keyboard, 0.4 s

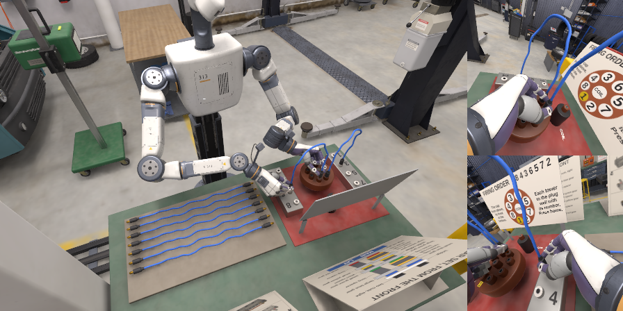R 187 803 582, 80 55 23, 30 -4 -95, 4, tips 16 33 124, 16 58 125, 7 45 63, -10 43 56, -22 41 51. L 306 765 622, 38 53 -76, -91 5 -42, 3, tips 15 -34 124, 16 -59 126, 7 -46 62, -10 -43 56, -22 -42 51. Base. Camera 902, -3 73 68, 100 4 0

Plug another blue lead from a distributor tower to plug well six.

R> f3 x4 L> f3 x3 thumb 1 -1 0 index 0 1 -1
